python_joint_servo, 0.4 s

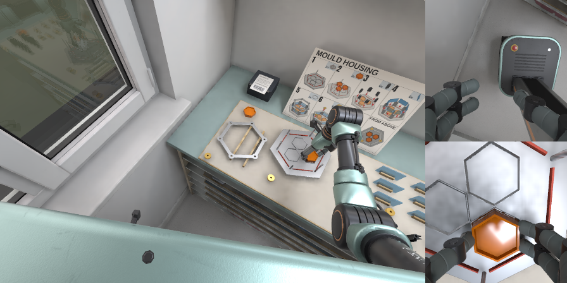R joints 24 11 69 10 -94 54, 544 -321 47, 0 0 -100, 53 -85 0, 46, tips 0 -32 145, 12 31 146, -12 31 146. L joints -55 1 136 0 -81 91, 131 240 43, 0 0 -100, 0 -100 0, 38, tips 0 28 146, 12 -27 147, -12 -27 147. Torso joints 867. Base. Camera 118 10 763, 51 8 -86, 15 -99 0
right.servo_j([0.426, 0.184, 1.203, 0.170, -1.634, 0.949])
right.gripper.move(0.046)
right.move_thumb(0.000, -0.032, 0.145)
right.move_index(0.012, 0.031, 0.146)
right.move_middle(-0.012, 0.031, 0.146)
left.servo_j([-0.963, 0.018, 2.372, 0.008, -1.409, 1.585])
left.gripper.move(0.038)
left.move_thumb(0.000, 0.028, 0.146)
left.move_index(0.012, -0.027, 0.147)
left.move_middle(-0.012, -0.027, 0.147)
torso.move(0.867)
base.move(0.000, 0.000, 0.000)

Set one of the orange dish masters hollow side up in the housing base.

right.servo_j([0.424, 0.184, 1.207, 0.171, -1.638, 0.949])
right.gripper.move(0.057)
right.move_thumb(0.000, -0.038, 0.145)
right.move_index(0.012, 0.038, 0.146)
right.move_middle(-0.012, 0.038, 0.146)
